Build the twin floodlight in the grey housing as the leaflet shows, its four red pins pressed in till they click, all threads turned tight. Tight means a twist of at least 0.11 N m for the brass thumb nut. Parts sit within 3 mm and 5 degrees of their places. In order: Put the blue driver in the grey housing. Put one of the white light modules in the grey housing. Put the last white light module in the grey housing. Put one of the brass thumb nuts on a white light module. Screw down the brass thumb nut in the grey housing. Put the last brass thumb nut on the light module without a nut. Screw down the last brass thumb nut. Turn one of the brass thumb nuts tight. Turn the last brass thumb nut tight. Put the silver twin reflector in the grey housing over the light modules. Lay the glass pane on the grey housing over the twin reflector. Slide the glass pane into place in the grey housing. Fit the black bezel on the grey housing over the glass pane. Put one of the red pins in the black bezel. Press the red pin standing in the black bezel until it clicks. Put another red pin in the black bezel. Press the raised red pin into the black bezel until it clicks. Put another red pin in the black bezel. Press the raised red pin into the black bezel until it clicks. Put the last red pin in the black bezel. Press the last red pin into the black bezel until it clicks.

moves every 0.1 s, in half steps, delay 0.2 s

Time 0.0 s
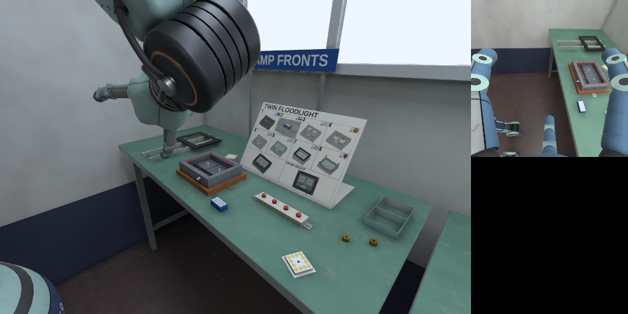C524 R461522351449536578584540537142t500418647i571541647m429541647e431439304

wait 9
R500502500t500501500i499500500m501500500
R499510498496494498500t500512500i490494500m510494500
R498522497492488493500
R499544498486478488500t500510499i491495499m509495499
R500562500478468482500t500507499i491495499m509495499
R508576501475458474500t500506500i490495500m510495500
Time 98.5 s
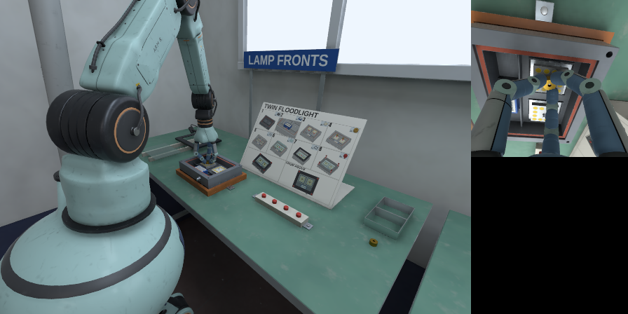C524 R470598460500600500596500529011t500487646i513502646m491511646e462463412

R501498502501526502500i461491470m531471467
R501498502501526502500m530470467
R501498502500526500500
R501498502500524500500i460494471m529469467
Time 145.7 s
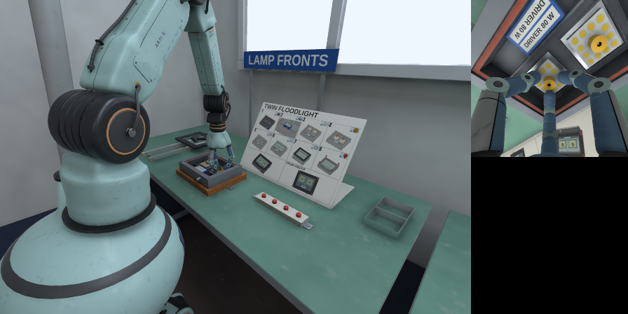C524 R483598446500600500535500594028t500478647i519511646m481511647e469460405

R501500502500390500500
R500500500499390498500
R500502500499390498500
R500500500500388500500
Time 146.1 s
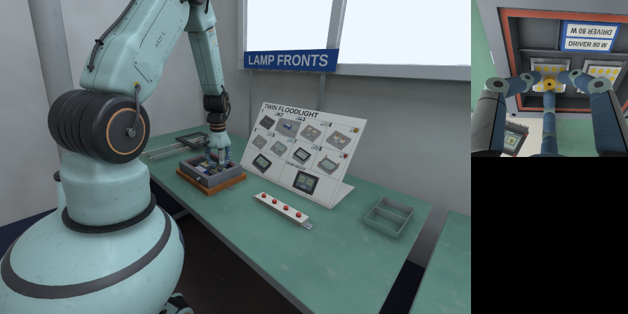C524 R483598446500600500455500589028t500478647i519511646m481511647e469460405

R500500500500390500500
R500500500502390499500
R500500500502390499500
R500500500499390498500
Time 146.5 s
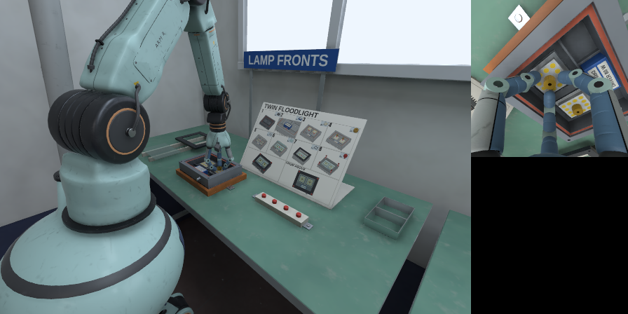C524 R483598446500600500404500527028t500478647i519511646m481511647e469460405

R500500500499390498500
R500500500500414500500
R500500500500460500500
hold
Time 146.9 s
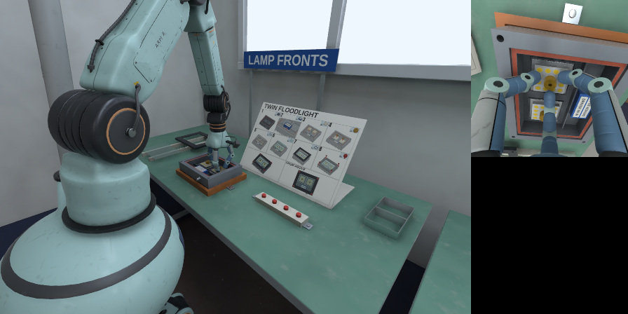C524 R483598446500600500414500449028t500478647i519511646m481511647e469460405

hold
hold
R499500498t500505500i496498501m505497500
hold
Rt500505500i496498500m505497500
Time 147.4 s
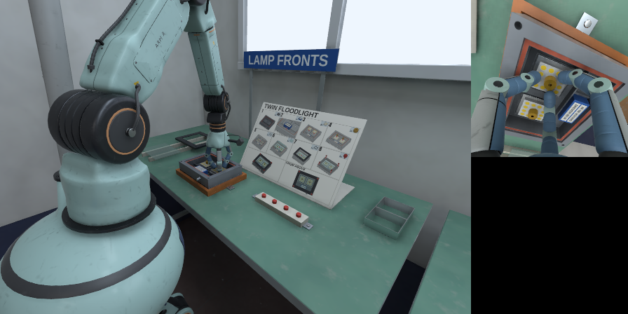C524 R483598446500600500419500441028t500478647i519511646m481511647e469460405

Rt500505500i495497499m505497499
Rt500505500i495497500m505497500
Rt500501500i495497500m503498500
Rt500504498i495497497m505497497
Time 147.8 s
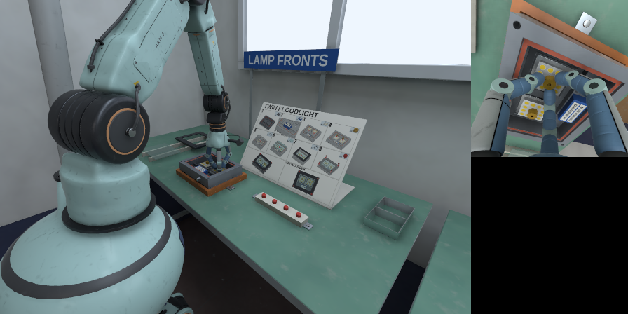C524 R483598446500600500419500441017t500484647i515508647m486508647e469460405

Rt500510495i488493492m513492492
Rt500516491i481489487m520489486
Rt500517491i481489487m520489486
Rm520489487
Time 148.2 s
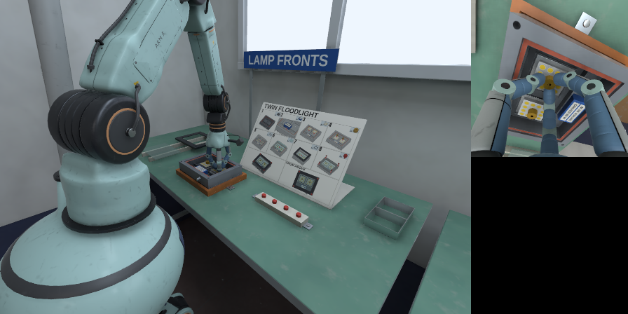C524 R483598446500600500419500441013t500485647i512507646m488507647e469460405

Rt500515492
R500498500500506500500m519489488
R500498500500544500500
R500498500500584500500
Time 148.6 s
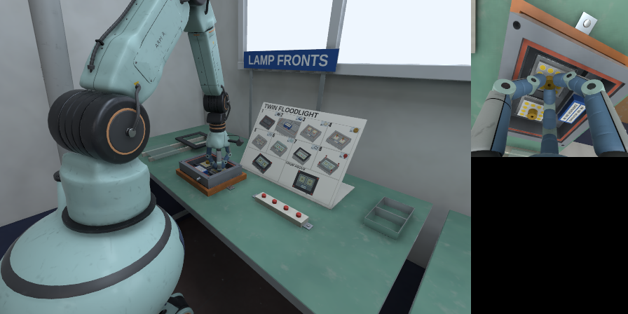C524 R483598446500600500419500442012t500486646i512507646m488507646e469460406

R500498500500602500500
R500500500501606502500
R500500500501608502500
R500498500500606500500
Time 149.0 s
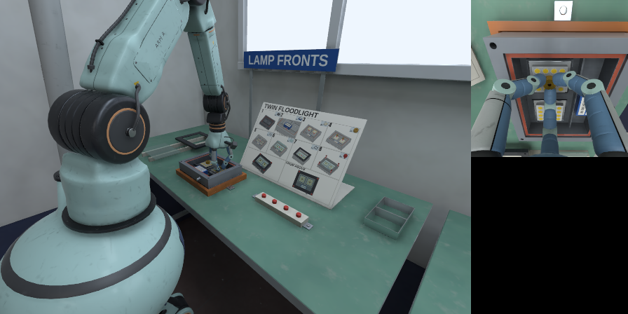C524 R483598446500600500400500499012t500486646i513506646m489508646e469460405

R500498500500604500500i480491488m517487488
R500500500501606502500
R500500500500608503500
R500498500500608503500
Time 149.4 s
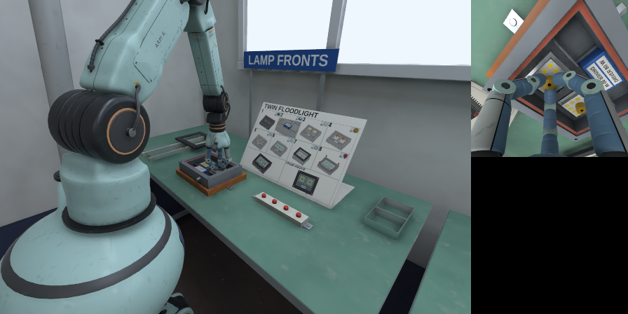C524 R483598446500600500429500570012t500486646i513506646m489507646e469460405

R500500500500608500500
R500500500500606500500
R498500501501606502500
R498500501501606502500
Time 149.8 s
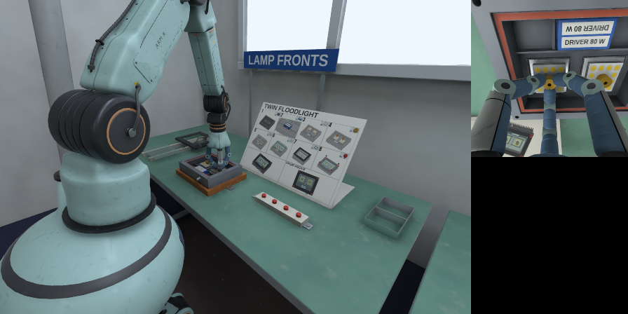C524 R483598446500600500502500600012t500486646i513506646m489507646e469460406

R498500501500606500500
R500500500500600500500
R500500500501562502500i479493488m516485488
R500500500501524502500
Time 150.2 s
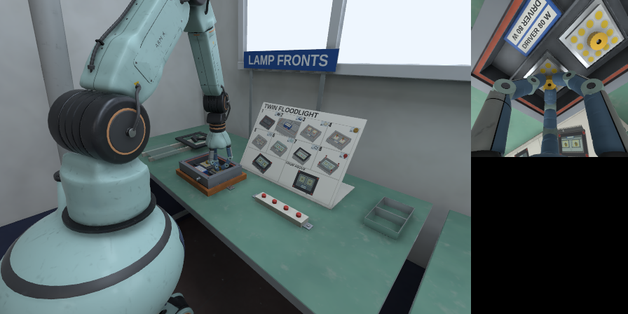C524 R483598446500600500572500569012t500486646i513505646m490509646e469460406

Ri478495488m514483488
hold
Rt500511494i483496491m511487491
Rt500504498i494499497m504496497
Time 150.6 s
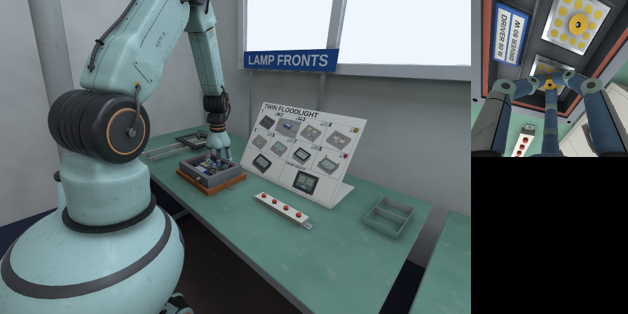C524 R483598446500600500584500554012t500486646i514505646m490509646e469460405

Rt500499500i501500500m499501500
Rt500497500i503501500m497502500
Rt500495500i504502500m496502500
Rt500493500i504505500m493502500
Rm494501500
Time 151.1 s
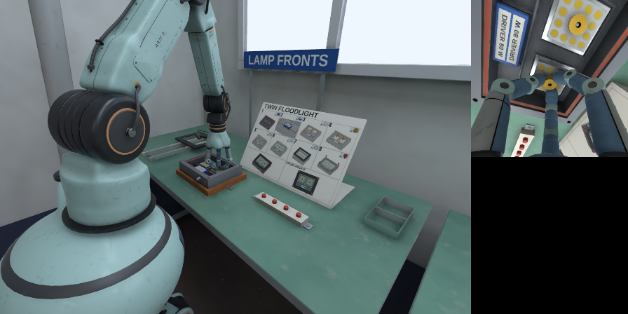C524 R483598446500600500584500554017t500484646i516505646m488511646e469460405

Ri501503500
Ri500502500m498499500
R500500500500498500500m498499501
hold
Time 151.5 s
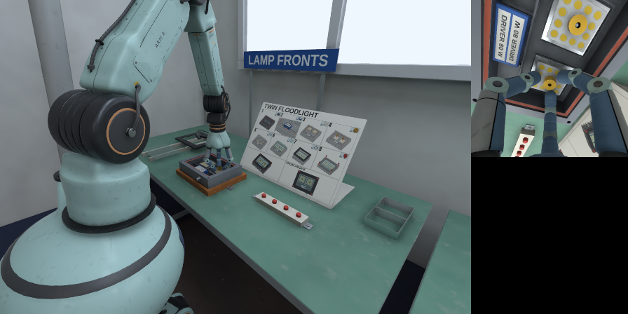C524 R483598446500600500584500554027t500478646i519510646m483512646e469460405

hold
Rt500504500i496498500m503497500
hold
Rt500504500m504498500
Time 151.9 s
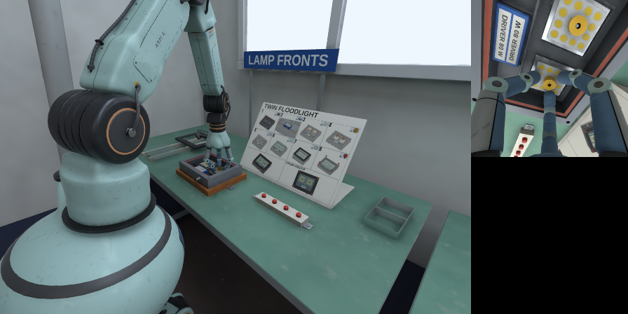C524 R483598446500600500583500555027t500478646i518510646m482511646e469460405

Rt500504500i496498500m504498500
Rt500504500i496498500m504498500
Rt500504500i496498500m504497500
Rt500499500i501500500m504497500
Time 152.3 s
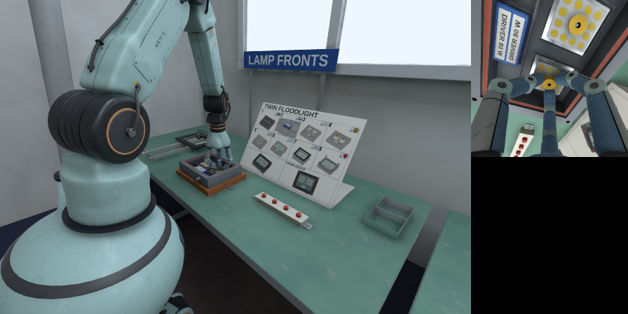C524 R483598446500600500583500555017t500483646i514508647m486509647e469460405

Ri501500500m505496500
Rt500501499i498499499m502498499
Rt500514494i483491491m515490490
Rt500524487i470483479m528483478
Rt500530481i464479468m535479467
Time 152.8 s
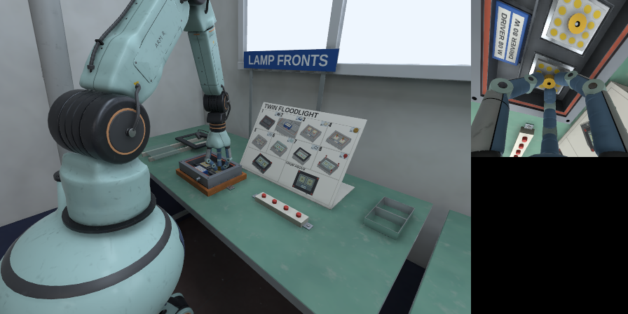C524 R483598446500600500583500555013t500484646i513508646m489507647e469460405

hold
Rt500529481i467478469m533479469
hold
R498500501500510500500
R498500501500520500500
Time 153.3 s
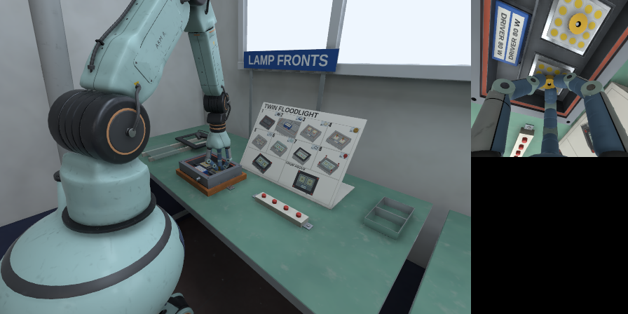C524 R483598446500600500583500555010t500486646i511508646m491507646e469460405

R498500501500526500500
R498500501500526500500
R498500501500526500500i467477469m531478470
R498500501500526500500
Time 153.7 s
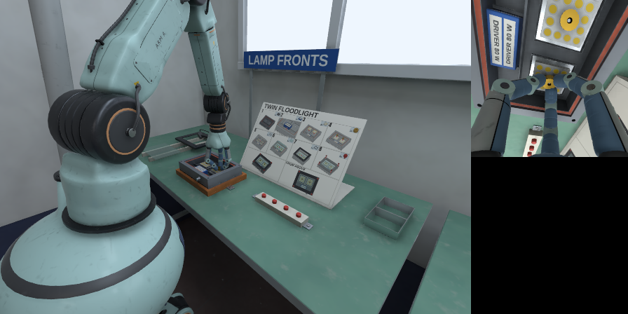C524 R483598445500600500591500541010t500486646i511508646m492508646e469460405

R498500501500526500500
R498500501500528500500
R498500501500526500500i466480469m530476470
R498500501500526500500i465481469m529475471
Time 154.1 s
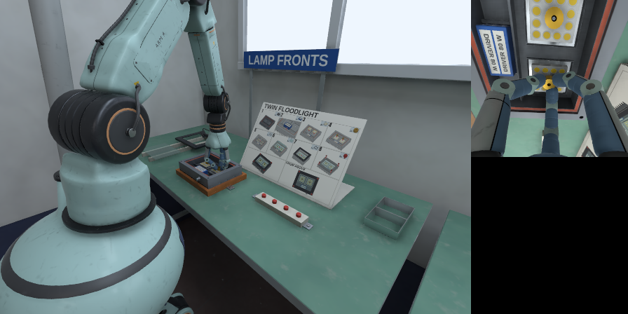C524 R483598446500600500598500522011t500486646i512505646m493510645e469460406

R498500501500526500500
R498500501500526500500t500529480i464482469m527473471
R498500501500526500500
R498498501500526500500i463484469m525471472
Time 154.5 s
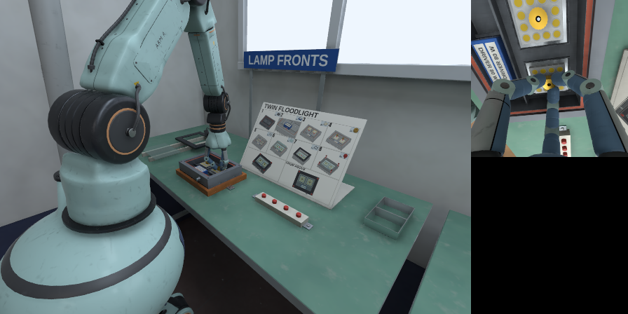C524 R483599446500600500600500505011t500486646i513504646m494511645e469460406

R498498501500526500500
R500500503500524500500
R500500503500516500500i462487469m523469472
hold
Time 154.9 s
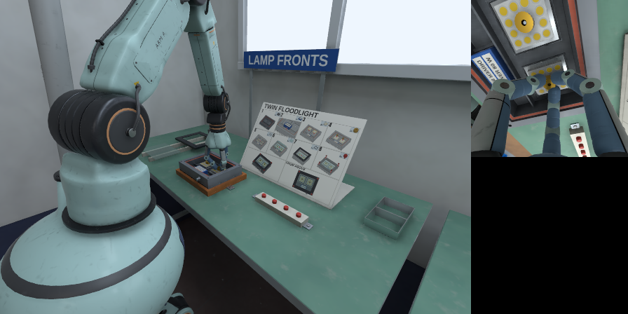C524 R483599445500600500599500487011t500486645i514503646m495511645e469460406

Rt501529480i461488469m522468471
Rt501529480i463489470m522467471
R498498497500500500500i466490473m522466471
Rt501527482i470488476m524469472
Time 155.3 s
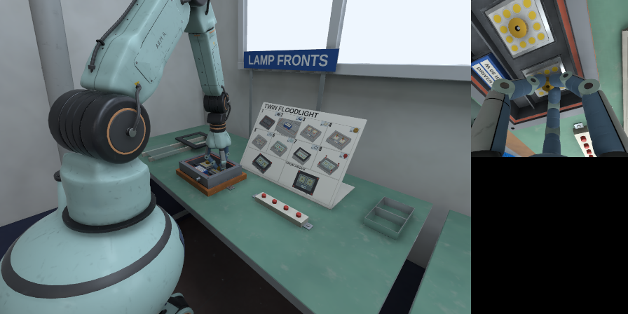C524 R483599446500600500598500482009t500486645i510502644m494512645e469460406

Rt500513493i485495491m512484490
Rt500499500i501500500m499500500
Rt500497500i502501500m498501500
Rt500496500i503502500m496501500
Rt500493500i505505500m490501500
Rt500495501i506507501m489501501
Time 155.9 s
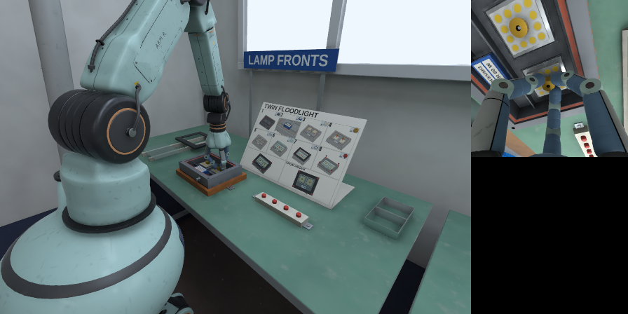C524 R483598446500600500598500482015t500483646i513504646m493514646e469460406

Rt500498501m490498501
Ri502503501m495497501
Rm496497500
R500500500500498500500i501502501m498498501
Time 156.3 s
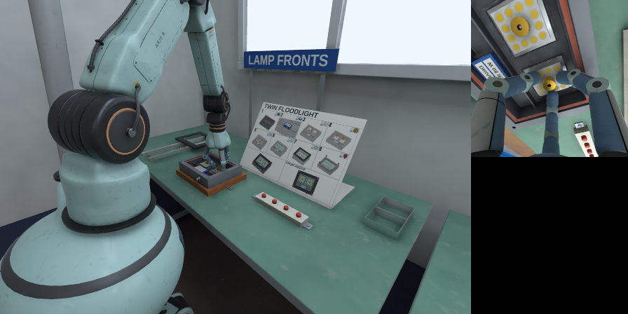C524 R483598446500600500598500482027t500478647i519510646m483513646e469460406

hold
Rm501500500
Rt500499500
hold
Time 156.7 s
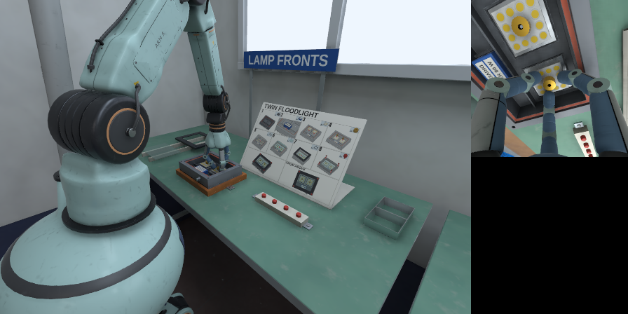C524 R483598446500600500599500483028t500478647i519511647m481511646e469460405

hold
R502500499
Rt500503500i498500500m502499500
Rt500505500i495498500m504498500
Rt500505500i495497500m504498500
Rt500505500i495497500m504498500
Rt500505500i495497500m504498500
